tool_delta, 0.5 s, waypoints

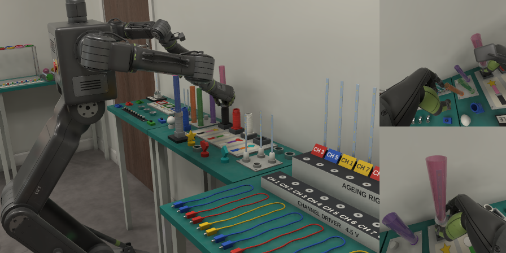R 119 487 1806, 3 81 59, 100 -1 -5, 17, tips 14 24 124, 15 70 126, 7 43 69, -10 40 62, -21 40 55. L -42 367 1876, 0 100 -1, -71 0 -70, 20, tips 15 -22 124, 15 -72 125, 6 -43 74, -10 -40 66, -21 -39 59. Base. Camera 1352, -2 31 95, 100 6 0

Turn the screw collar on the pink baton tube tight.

R500501500498500503505t501497500i501503500m500500501r500500501l500499502 L501500500501500499501t500500500i500501500m500500500r500500500l500501499 B500500500
